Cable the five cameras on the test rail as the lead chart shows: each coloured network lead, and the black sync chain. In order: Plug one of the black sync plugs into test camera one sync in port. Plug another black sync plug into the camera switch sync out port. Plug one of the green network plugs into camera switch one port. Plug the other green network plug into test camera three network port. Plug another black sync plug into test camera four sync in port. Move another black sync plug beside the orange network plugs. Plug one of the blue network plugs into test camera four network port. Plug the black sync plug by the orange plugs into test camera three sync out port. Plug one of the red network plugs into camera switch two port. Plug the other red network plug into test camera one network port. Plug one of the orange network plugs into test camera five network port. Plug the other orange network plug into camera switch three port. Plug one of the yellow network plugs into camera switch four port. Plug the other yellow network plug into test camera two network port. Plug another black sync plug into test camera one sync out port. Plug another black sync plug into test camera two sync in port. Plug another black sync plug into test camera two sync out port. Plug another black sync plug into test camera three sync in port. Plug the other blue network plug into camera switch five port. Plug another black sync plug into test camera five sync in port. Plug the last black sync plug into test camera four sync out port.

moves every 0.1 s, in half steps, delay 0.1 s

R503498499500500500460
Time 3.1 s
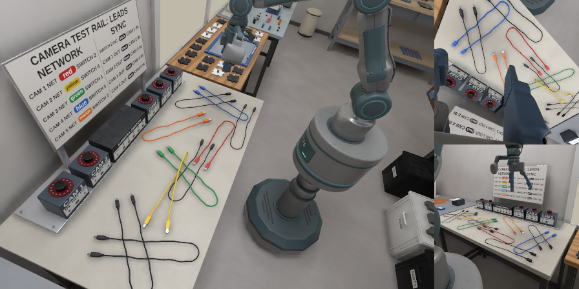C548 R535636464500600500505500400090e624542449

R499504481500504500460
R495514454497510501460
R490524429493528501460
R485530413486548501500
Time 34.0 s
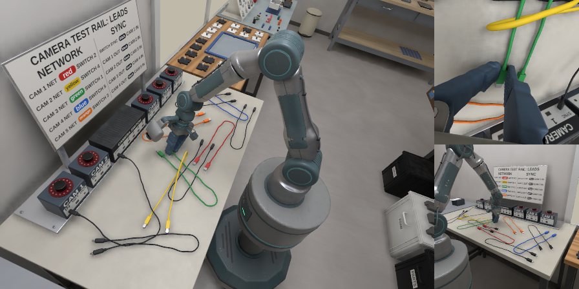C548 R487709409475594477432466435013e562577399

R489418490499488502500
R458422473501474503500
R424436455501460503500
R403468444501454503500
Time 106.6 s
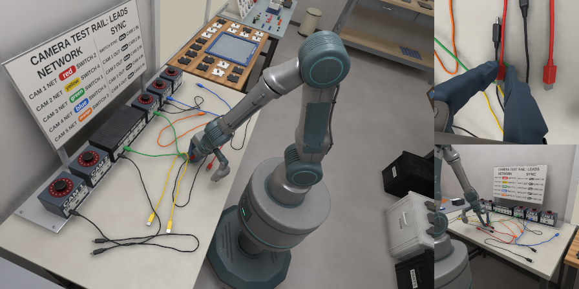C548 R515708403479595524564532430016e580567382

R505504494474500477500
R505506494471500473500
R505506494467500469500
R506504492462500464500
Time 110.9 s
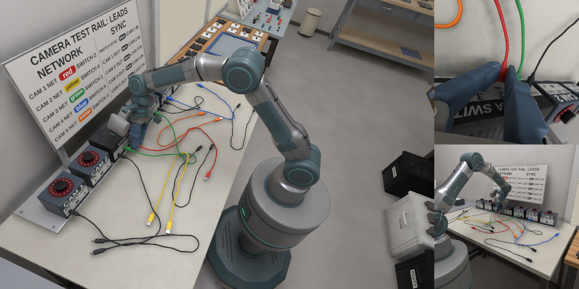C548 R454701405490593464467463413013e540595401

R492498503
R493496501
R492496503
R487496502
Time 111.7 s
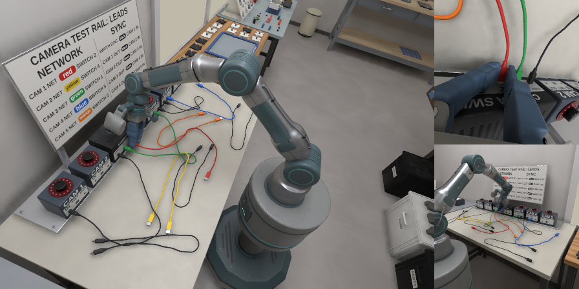C548 R451701406492593464467463413013e537597402

R501498498500500500500
R501498498500500500500
hold
hold
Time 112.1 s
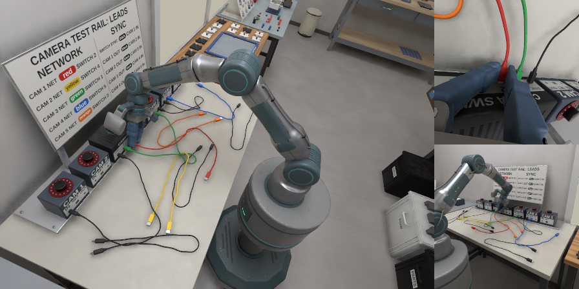C548 R451701406491593464467463413013e537597402

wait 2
R500498500501500503500
R500498500501500503510
R501498498499500502504
hold
R501498498
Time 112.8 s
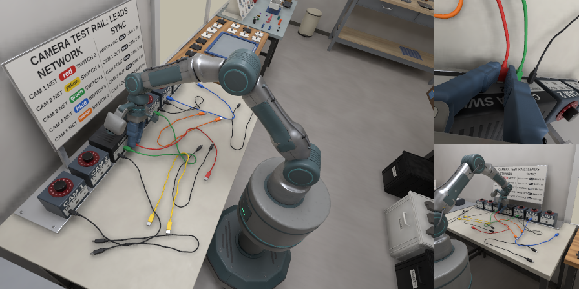C548 R451701406491593464468463413015e537597402

hold
hold
hold
R508498497
R514498496500500500483
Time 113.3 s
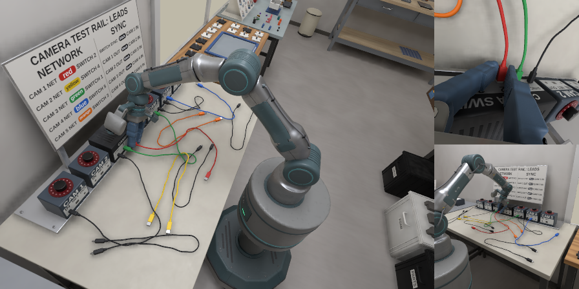C548 R451701406490593464468463413017e538597402

hold
R506498497
hold
hold
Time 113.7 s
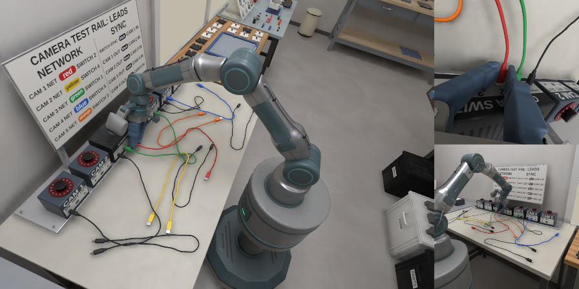C548 R452701405490593464468463413014e538596402

hold
R501498498
R496496500496500503500
R490496502493500505500
R486496504492502503500
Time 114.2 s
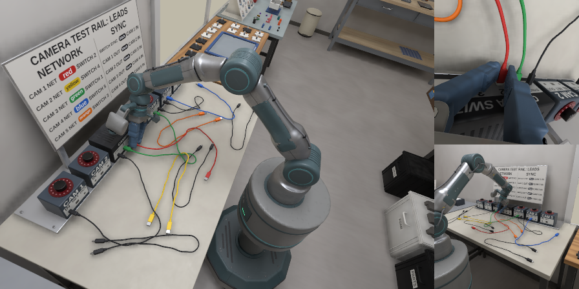C548 R452701405490592462468461414013e538596402

R486496504
R489498503504500497500
R489498503509500496500
R489498503514500496500
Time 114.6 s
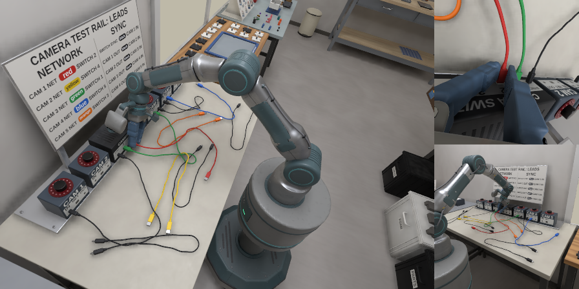C548 R451701406492592461467461414013e537598403

R492500503514500496500
R492500503513500498500
R492500503506500501500
R492498503500502504500
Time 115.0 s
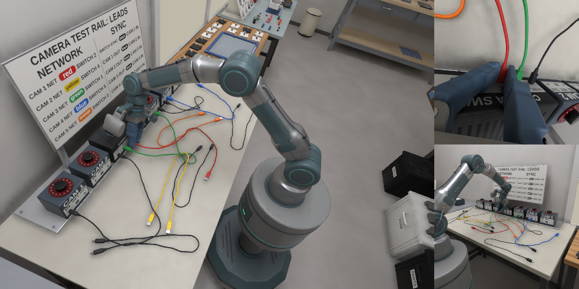C548 R451701406492595469467468411013e537597401

R492498503495502504500
R492496503493500501500
R490496502493500501500
hold
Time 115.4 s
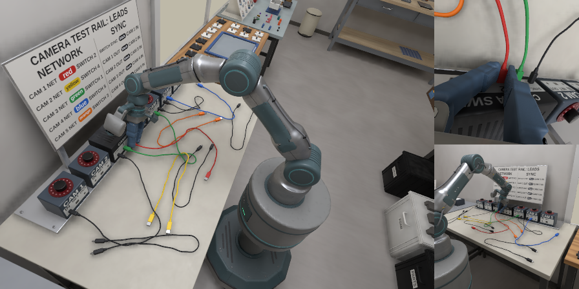C548 R451701406490594467468465412013e537597401

hold
R496496500
R500496500496500498510
R501496498496500498504
R501494498
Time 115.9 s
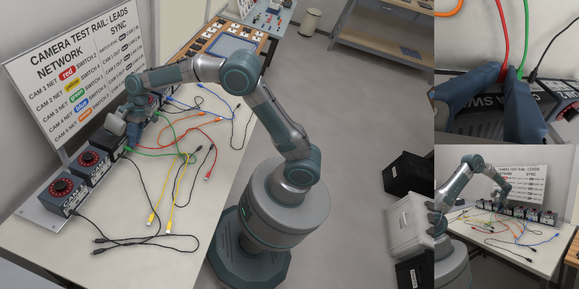C548 R451701406490593466468465412013e537597401

R501482498
R505468498498500499517
R529454493498494499500
R558452483498482499500
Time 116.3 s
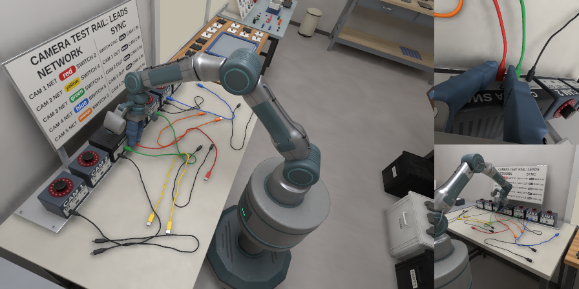C548 R451698406490593465468464412017e539595401

R590464475500464500500
R613484469500448500500
R621496468500438500500
R618500469500432500500
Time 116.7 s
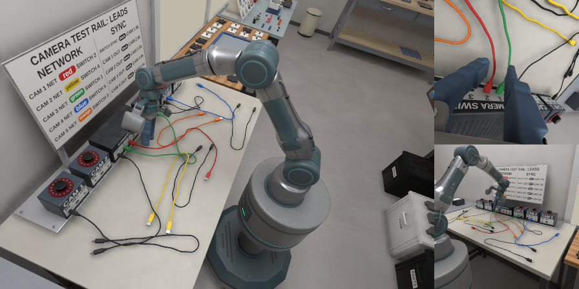C548 R469691401499593463491463407034e549585398

R612500471501430498500
R607500473501430498500
R606500474501430498500
R608500475501430498500
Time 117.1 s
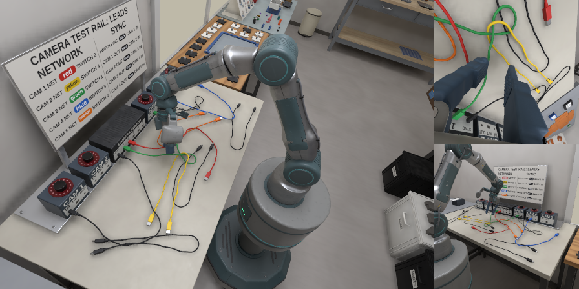C548 R493692395516593468538464415034e558578393

R613502474500430500500
R616504473500434500500
R611510475501444498500
R595518478501456498500
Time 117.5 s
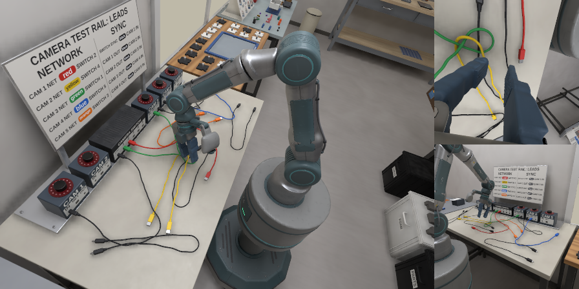C548 R517693389529594480575465444034e570571387

R565530484501472498500
R537534490499486497500
R516522495499494497500
hold
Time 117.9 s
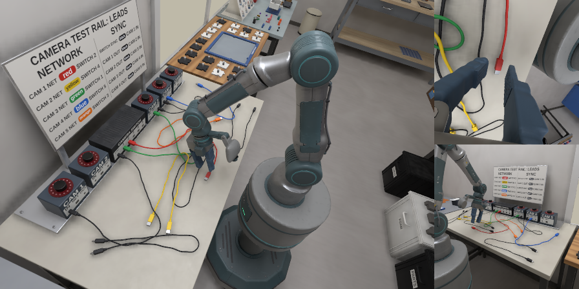C548 R531699386533593487586464463034e574569384

hold
hold
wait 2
R502500501
hold
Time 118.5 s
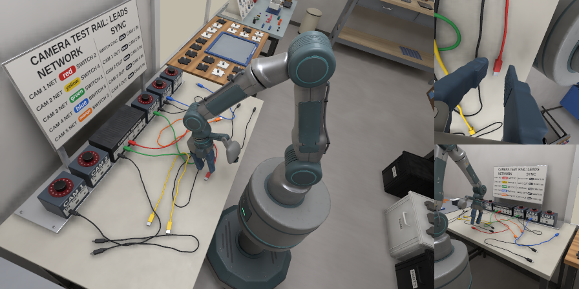C548 R532700386534593487586464464034e574569384

hold
hold
R504512500499502502484
R504528500500502504500
R504532500
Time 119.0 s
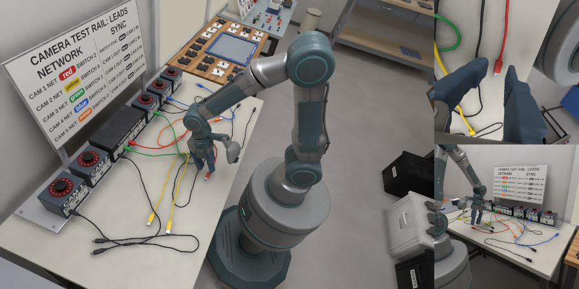C548 R532701386533593487586464463034e573570384

R505526498
R507520499
R507514499
R505510498
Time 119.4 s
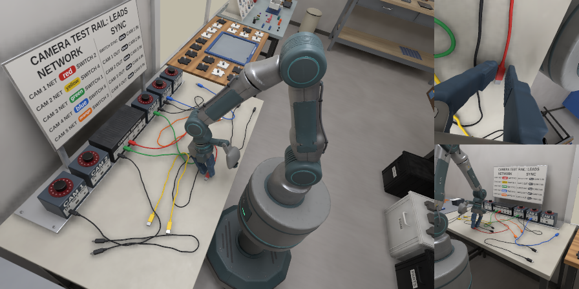C548 R533707386532594487586465463018e569571385

R504508497
R501508498
R500506500
hold
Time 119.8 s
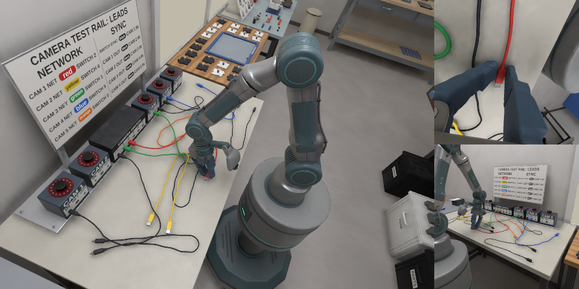C548 R533710386532594487586466463017e568572385

R503504499500500500483
hold
hold
hold
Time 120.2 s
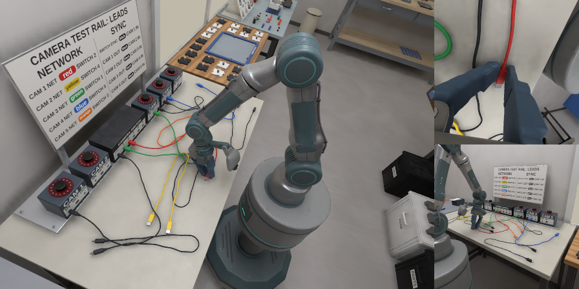C548 R533710386531594487586466463014e568572385

hold
hold
R502482501
R500460500500502500500
R496434495500506500500
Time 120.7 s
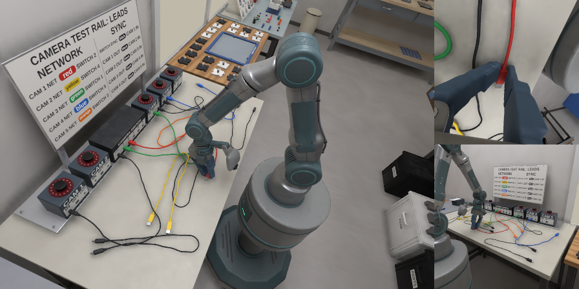C548 R533709386532594487586466463013e568572385

R483418489500512500500
R452420470498524499500
R420436451498534499500
R397464439498542499500
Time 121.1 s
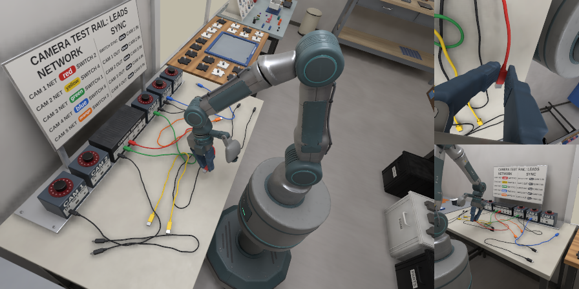C548 R528693383530594484582466454013e577568383

R386488433498550499500
R384498432496554500500
R384498432496556503500
R384498432496560503500
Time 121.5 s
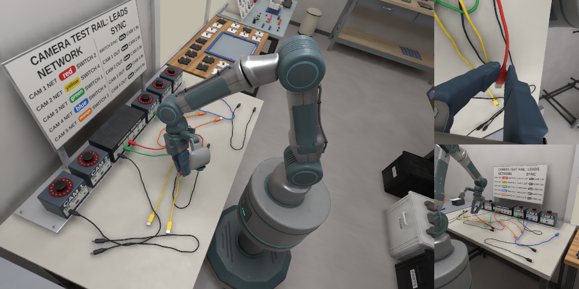C548 R504689370524593474560465429013e566573381

R382498431496562503500
R382498431496560503500
R382498431498560504500
R382498433498558504500
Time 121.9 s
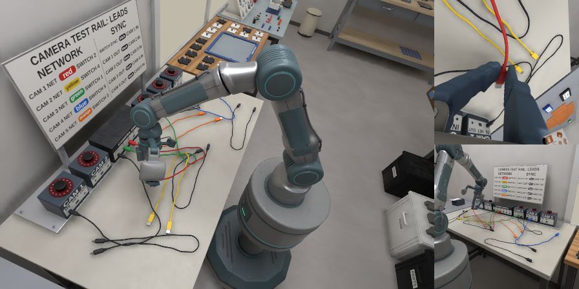C548 R479689355510593465524464410013e554579378

R382500433497554505500
R382502436497550505500
R385508439498544504500
R395524451496536503500
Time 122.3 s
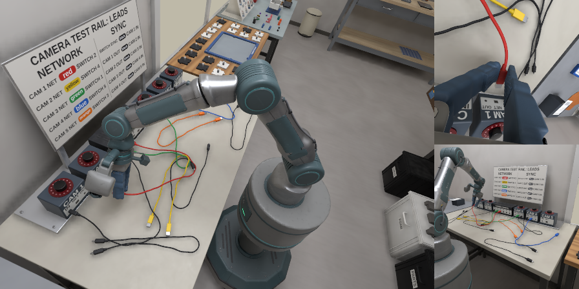C548 R453689341495593464487464408013e542588372

R410542469498526504500
R438550485498514504500
R462546498
R484526505
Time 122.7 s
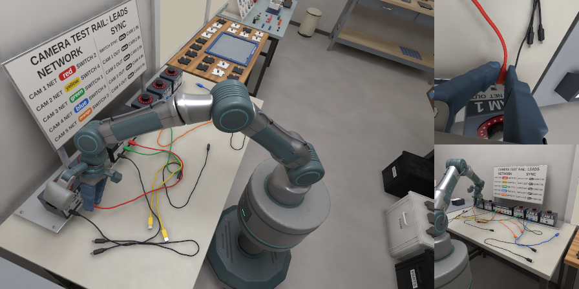C548 R434697334488593465470463412013e530602367

R496508503
hold
hold
hold
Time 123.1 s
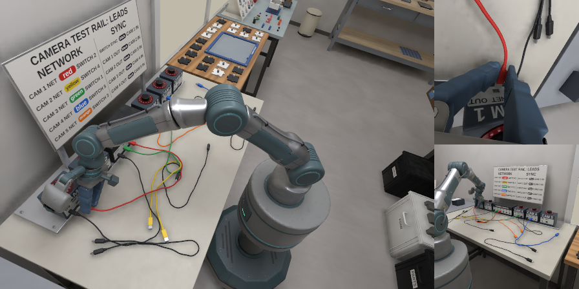C548 R432701334487593465470462412013e528605368

R498496504502502501500
R495496504
R494496503
R493498505
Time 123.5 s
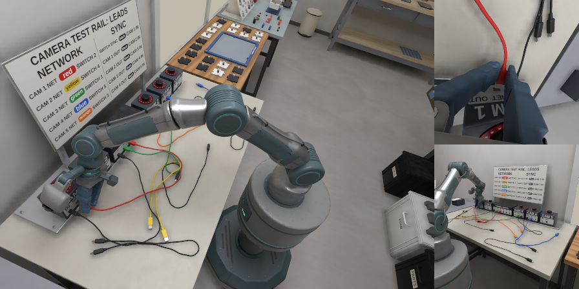C548 R431701335486593466470463412013e528605368

R493498505
R494498503
R492496503
R491496504
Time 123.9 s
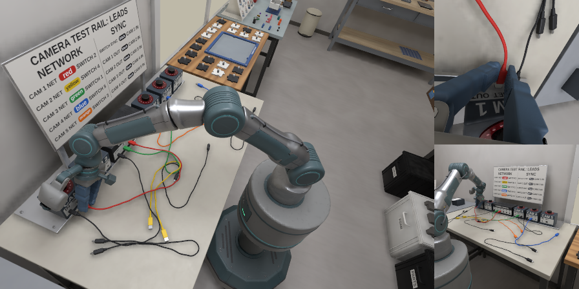C548 R429701335487593466469463412013e527607368

R489496503
R489498503
R488498505
R486498506
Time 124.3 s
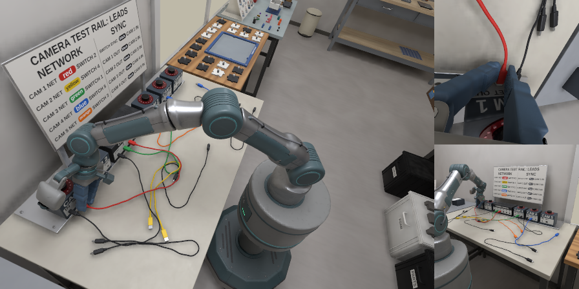C548 R428701336487593465469463412013e525609368

hold
hold
hold
R497498501
R499498502499500502510
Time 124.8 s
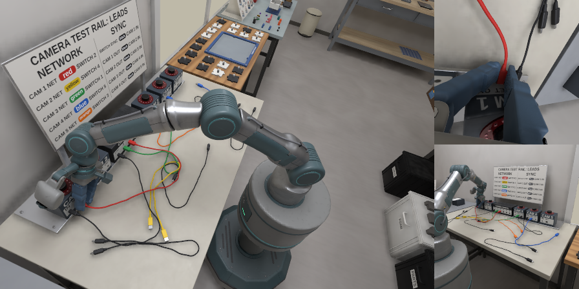C548 R427701336487593466469463412013e525610368

R500498500499500502504
R499496502
R502484501
R507468504499498502514
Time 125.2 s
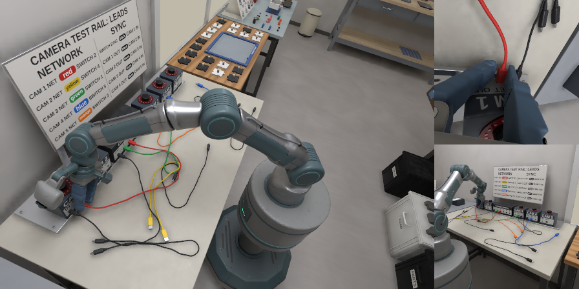C548 R426701336486593465469463412017e525609368

R530454511500492500500
R559454524500480500500
R586466543502460501500
R603484561503444499500
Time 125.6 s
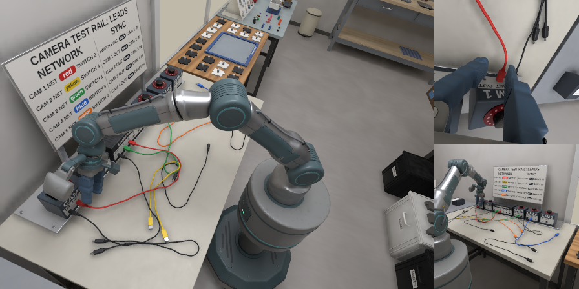C548 R435692340489593464480462410034e530602370

R606496565502434496500
R602500565502428496500
R597502560502426496500
R594502558504428497500
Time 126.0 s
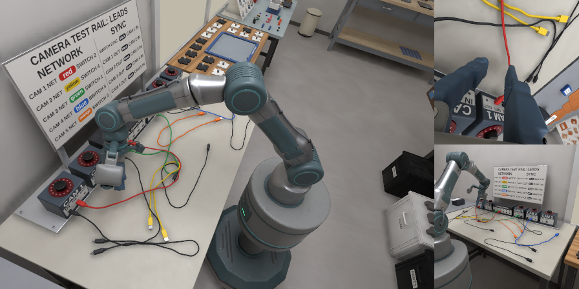C548 R457692353508593465526464410034e538592376

R593502560504428497500
R594500561504428497500
R599502566503428499500
R601502566503428499500
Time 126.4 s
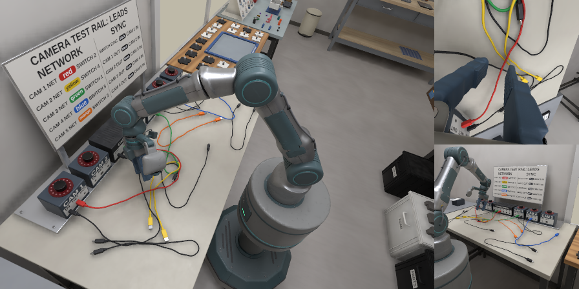C548 R477692366524594475568465436034e544587379

R597510565504438497500
R587518557504450497500
R564530538503468499500
R537536520503484499500
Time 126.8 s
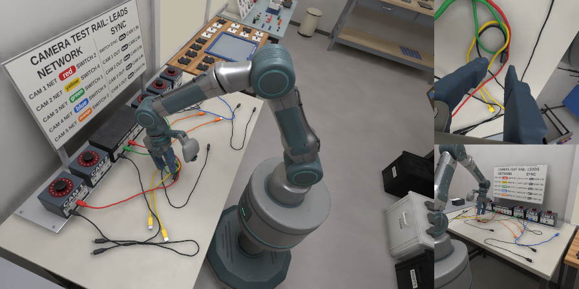C548 R496695379532594488589466469034e553580381

R518524509
R507508504501498498500
hold
hold
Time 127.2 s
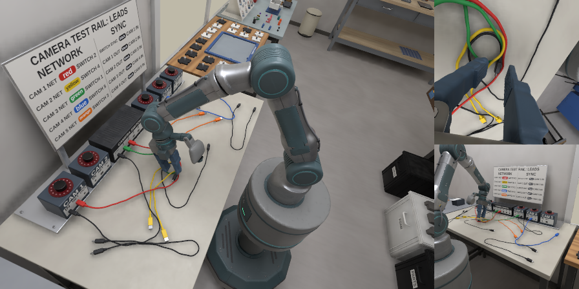C548 R500700381533594490590466473034e553580382

R498476487
R494454477
R494448472
R496458478
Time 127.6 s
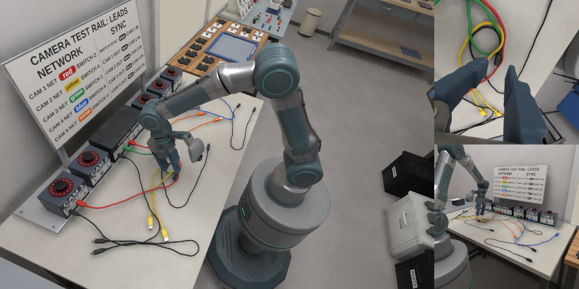C548 R499694377533594490590466473034e555579381

R498476487
hold
hold
R491514495503508511472
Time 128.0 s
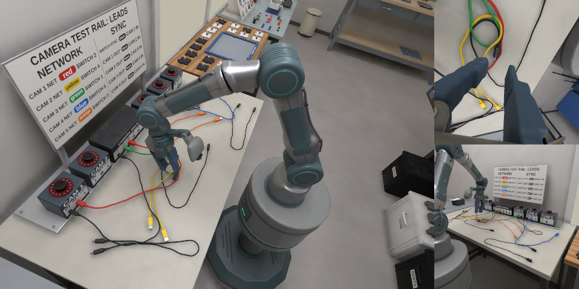C548 R498690375533594490590466473034e557578379

R479532489507518522500
R478536486510524528500
R477534488514528530500
R478532491515528531500
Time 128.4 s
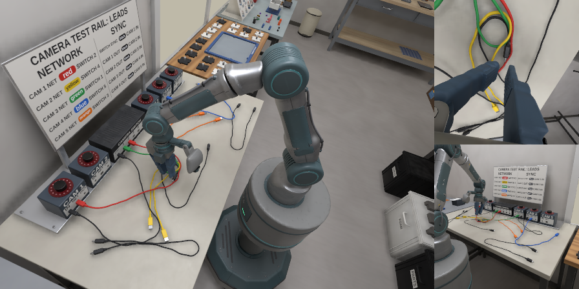C548 R493697373517598493589482458004e558577378

R477536492516526529500
R483538493514522525500
R492536498510516519500
R498526499506508510500
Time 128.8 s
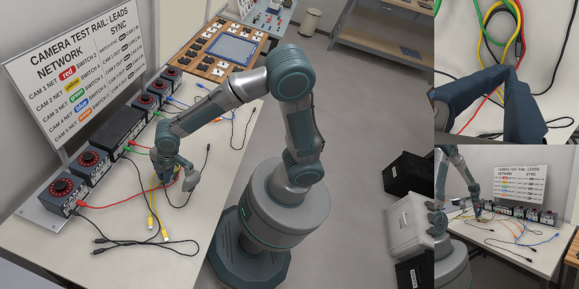C548 R489705371497600503581504442003e560575375

R500516500
R502508501
R504504500498498499500
R511500497496490495500
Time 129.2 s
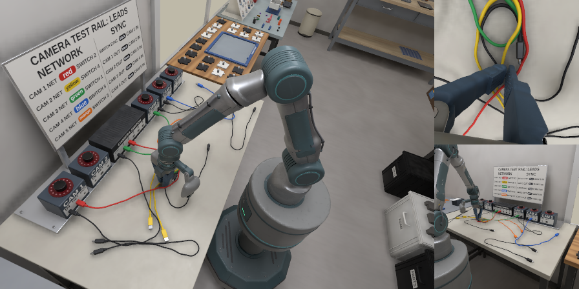C548 R489709371494600504580507440003e559576374

R517500493494482490500
R523500492492478485500
R523500492488478480500
R523500492484478474500
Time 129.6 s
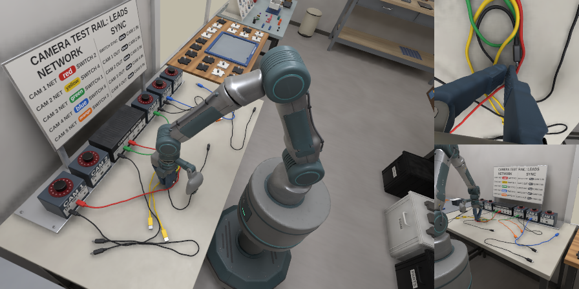C548 R492709370503600499587497451003e558577374

R525500491485476469514
R525500491486476466500
R523502494488478467500
R519502508493486478500
